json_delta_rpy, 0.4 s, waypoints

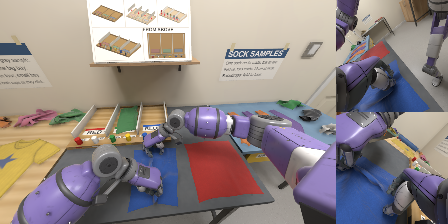R 487 -128 16, 0 2 -100, 38 93 2, 31, tips 15 10 125, 24 54 126, 6 59 126, -10 40 67. L 343 -62 17, 0 0 -100, 43 91 0, 0, tips 19 -50 122, 24 -65 125, 5 -51 125, -10 -43 56. Base. Head -28 36. Camera 174 -41 495, 71 -38 -59, -47 -88 0

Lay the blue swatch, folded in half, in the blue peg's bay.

{"right": {"position": {"x": -0.4, "y": -0.7, "z": -2.9}, "rotation": {"roll": 0.1, "pitch": 0.0, "yaw": 0.0}, "grip": 0.24, "thumb": {"thumb_x": 0.0, "thumb_y": 0.9, "thumb_z": 0.2}, "index": {"index_x": -0.8, "index_y": -7.6, "index_z": -0.8}, "middle": {"middle_x": 0.1, "middle_y": -9.4, "middle_z": -0.5}, "ring": {"ring_x": 0.0, "ring_y": 0.0, "ring_z": 0.3}}, "left": {"position": {"x": 0.2, "y": 0.0, "z": -0.3}, "grip": 0.01, "thumb": {"thumb_x": -2.1, "thumb_y": -10.2, "thumb_z": -4.8}, "index": {"index_x": -0.6, "index_y": 3.8, "index_z": -1.2}, "middle": {"middle_x": 0.2, "middle_y": 7.9, "middle_z": -4.4}, "ring": {"ring_x": 0.0, "ring_y": 0.0, "ring_z": -0.1}}, "base": {"forward": 0.1, "left": 0.1, "turn_left": 0.0}}
